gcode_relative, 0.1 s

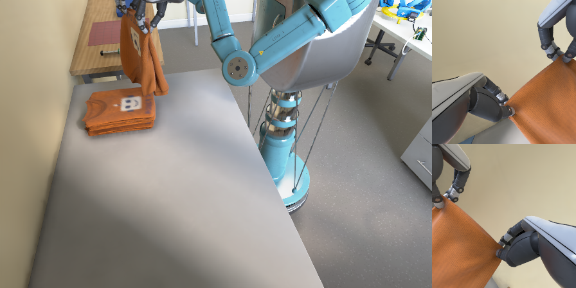R 571 -118 326, 36 22 -90, 84 35 42, 1, tips 15 43 122, 21 58 125, 4 58 126. L 523 34 327, 43 2 -90, -88 -20 -42, 2, tips 17 -37 125, 20 -55 127, 4 -53 126. Base. Camera 525 844 652, -18 -68 -72, -97 25 0

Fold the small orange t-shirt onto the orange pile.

T1 G91 G1 X0.0 Y0.0 Z0.0 A0.0 B0.0 C0.0 S0.0
T2 G91 G1 X0.0 Y0.0 Z0.0 A0.0 B0.0 C0.0 S0.0
